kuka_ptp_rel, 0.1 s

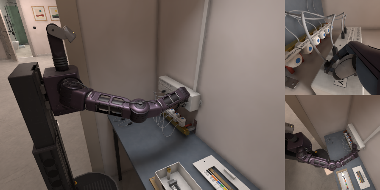R joints 73 36 -63 53 107 -55 -106, 687 -185 232, 66 4 -75, -6 100 0, 2, tips 16 29 104, 14 49 105, 5 38 53, -9 36 47, -18 35 43. Torso joints 699. Base. Camera 85 -904 746, 37 82 -44, 91 -42 -2

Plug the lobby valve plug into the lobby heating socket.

PTP_REL {A1 -0.09, A2 0.51, A3 -0.22, A4 1.16, A5 -0.17, A6 0.35, A7 0.72}
GRIP(0.0)
SET_base({forward 0.4, left 0.0, turn_left 0.04})
